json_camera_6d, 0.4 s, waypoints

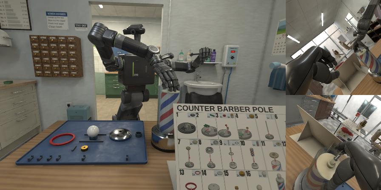R 130 -29 659, 20 98 7, 28 1 -96, 96, tips 15 -16 120, 21 108 123, 4 106 124, -12 104 122, -28 103 103. L 388 -224 911, -25 84 -49, 34 55 76, 16, tips 15 -31 124, 21 -62 125, 4 -62 126, -12 -62 122, -28 -65 109. Base. Camera 397, 2 -98 -22
{"right": {"position": [0.130, -0.029, 0.659], "rotation": [0.940, -0.206, 0.272, 0.280, 0.011, -0.960], "gripper": 0.096, "thumb": [0.015, -0.016, 0.120], "index": [0.021, 0.108, 0.123], "middle": [0.004, 0.106, 0.124], "ring": [-0.012, 0.104, 0.122], "little": [-0.028, 0.103, 0.103]}, "left": {"position": [0.388, -0.224, 0.911], "rotation": [-0.905, -0.024, 0.425, 0.343, 0.550, 0.762], "gripper": 0.016, "thumb": [0.015, -0.031, 0.124], "index": [0.021, -0.062, 0.125], "middle": [0.004, -0.062, 0.126], "ring": [-0.012, -0.062, 0.122], "little": [-0.028, -0.065, 0.109]}, "base": [0.000, 0.000, 0.000]}

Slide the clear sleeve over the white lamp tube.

{"right": {"position": [0.130, -0.024, 0.660], "rotation": [0.940, -0.207, 0.271, 0.279, 0.011, -0.960], "gripper": 0.094, "thumb": [0.015, -0.009, 0.121], "index": [0.020, 0.092, 0.127], "middle": [0.004, 0.104, 0.124], "ring": [-0.012, 0.105, 0.122], "little": [-0.028, 0.103, 0.103]}, "left": {"position": [0.388, -0.224, 0.911], "rotation": [-0.905, -0.023, 0.425, 0.344, 0.549, 0.762], "gripper": 0.016, "thumb": [0.015, -0.031, 0.124], "index": [0.021, -0.063, 0.126], "middle": [0.004, -0.063, 0.126], "ring": [-0.012, -0.062, 0.122], "little": [-0.028, -0.065, 0.109]}, "base": [0.000, 0.000, 0.000]}
